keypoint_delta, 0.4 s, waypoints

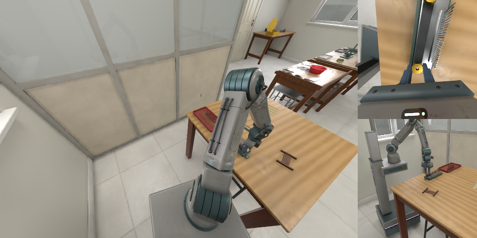R 431 687 404, -1 100 0, 73 0 68, 27. Base. Camera 1514, 0 71 70, 100 0 0

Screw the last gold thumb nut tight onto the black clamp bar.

R500500501515500535485500462
